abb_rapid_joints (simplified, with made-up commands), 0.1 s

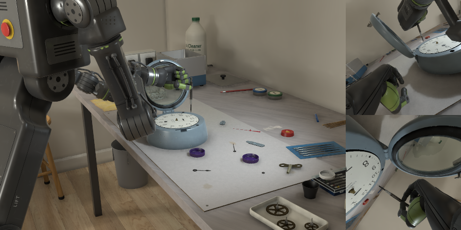R joints 13 9 -44 102 -57 -78 -15, 503 -173 163, 41 -89 -20, 89 44 -10, 0, tips 18 36 107, 19 52 108, 7 45 63, -10 43 56, -22 42 51. L joints 47 40 -94 98 -12 -25 89, 449 45 25, 16 -34 -93, -83 47 -31, 3, tips 17 -34 107, 18 -60 107, 6 -43 74, -10 -40 66, -21 -39 59. Torso joints 473. Base. Camera -638 -989 554, 74 59 -33, 61 -79 -4
T_ROB_R: MoveAbsJ [13.4,9.1,-44.0,101.5,-57.0,-77.9,-15.5], v10, fine, tool0;
T_ROB_R: g_MoveTo 0.0;
T_ROB_R: Set_thumb [17.7,36.3,106.6];
T_ROB_R: Set_index [19.1,52.1,107.5];
T_ROB_R: Set_middle [6.7,45.5,62.6];
T_ROB_R: Set_ring [-10.2,42.9,56.2];
T_ROB_R: Set_little [-21.9,41.9,51.2];
T_ROB_L: MoveAbsJ [47.2,40.2,-94.1,98.1,-11.8,-24.9,89.4], v10, fine, tool0;
T_ROB_L: g_MoveTo 2.7;
T_ROB_L: Set_thumb [17.4,-33.9,106.6];
T_ROB_L: Set_index [18.3,-59.7,107.4];
T_ROB_L: Set_middle [6.1,-43.4,74.2];
T_ROB_L: Set_ring [-10.0,-40.2,66.2];
T_ROB_L: Set_little [-21.4,-39.3,59.4];
Set_torso [472.9];
Set_base [0.0,0.0,0.0];

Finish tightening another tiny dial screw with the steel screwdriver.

T_ROB_R: MoveAbsJ [10.1,18.7,-46.5,111.1,-49.9,-69.7,-17.3], v400, fine, tool0;
T_ROB_R: Set_thumb [19.7,49.9,99.8];
T_ROB_R: Set_index [23.2,37.0,95.2];
T_ROB_R: Set_ring [-10.7,42.5,55.6];
T_ROB_R: Set_little [-21.2,41.0,51.9];
T_ROB_L: MoveAbsJ [47.1,40.1,-94.0,98.0,-11.9,-24.8,89.4], v10, fine, tool0;
T_ROB_L: g_MoveTo 2.9;
T_ROB_L: Set_thumb [17.3,-33.7,106.7];
T_ROB_L: Set_index [18.2,-59.8,107.5];
T_ROB_L: Set_middle [6.0,-43.3,73.4];
T_ROB_L: Set_little [-21.1,-39.3,59.5];
Set_base [0.1,0.0,0.0];
